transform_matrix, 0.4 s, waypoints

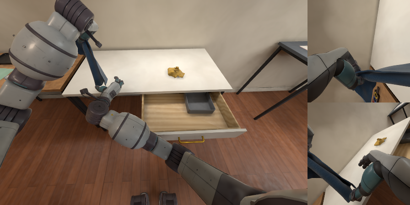R 698 261 299, 79 53 -30, 55 -83 -1, 103, tips 21 -4 153, 30 120 155, 6 120 155. L 824 344 506, 30 73 -62, -95 31 -10, 4, tips 21 -34 154, 29 -59 154, 8 -59 153. Base. Camera 191 -3 748, 60 -3 -80, -5 -100 0
right matrix: 0.254 0.552 0.794 0.698 0.160 -0.834 0.529 0.261 0.954 -0.007 -0.300 0.299; gripper: 0.103; thumb: 0.021 -0.004 0.153; index: 0.030 0.120 0.155; middle: 0.006 0.120 0.155
left matrix: -0.122 -0.945 0.303 0.824 -0.613 0.312 0.726 0.344 -0.781 -0.097 -0.617 0.506; gripper: 0.004; thumb: 0.021 -0.034 0.154; index: 0.029 -0.059 0.154; middle: 0.008 -0.059 0.153
base: 0.000 0.000 0.000

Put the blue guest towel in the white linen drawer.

right matrix: 0.274 0.478 0.834 0.696 0.140 -0.878 0.457 0.310 0.951 -0.008 -0.308 0.302; thumb: 0.021 -0.003 0.153; index: 0.030 0.119 0.155
left matrix: -0.123 -0.945 0.303 0.824 -0.613 0.312 0.726 0.343 -0.780 -0.096 -0.618 0.506; gripper: 0.000; thumb: 0.026 -0.075 0.138; index: 0.028 -0.036 0.142; middle: 0.007 -0.048 0.148
